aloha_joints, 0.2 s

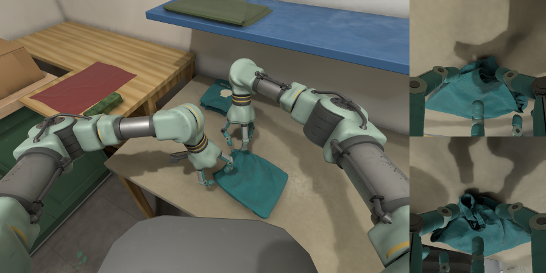R joints 78 10 -84 53 136 -130 -159, 542 -99 60, -35 -7 -93, -31 -93 18, 53, tips 0 -35 147, 30 17 147, -30 17 147. L joints 68 25 -82 113 98 -90 -33, 423 -15 59, 3 -35 -94, 83 54 -18, 53, tips 0 35 147, 30 -17 147, -30 -17 147. Torso joints 361. Base. Head 3 49. Camera 105 4 593, 66 3 -75, 5 -100 0
[1.193, 0.431, -1.430, 1.970, 1.706, -1.577, -0.576, 0.37, 0.000, 0.035, 0.147, 0.030, -0.017, 0.147, -0.030, -0.017, 0.147, 1.356, 0.173, -1.465, 0.924, 2.375, -2.268, -2.782, 0.38, 0.000, -0.035, 0.147, 0.030, 0.017, 0.147, -0.030, 0.017, 0.147, 0.361, 0.000, 0.000, 0.000, 0.050, 0.849]

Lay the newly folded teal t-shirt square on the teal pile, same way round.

[1.169, 0.421, -1.430, 1.952, 1.679, -1.565, -0.591, 0.38, 0.000, 0.035, 0.147, 0.030, -0.017, 0.147, -0.030, -0.017, 0.147, 1.335, 0.179, -1.460, 0.937, 2.349, -2.250, -2.787, 0.38, 0.000, -0.035, 0.147, 0.030, 0.017, 0.146, -0.030, 0.017, 0.147, 0.361, 0.000, 0.000, 0.000, 0.050, 0.849]
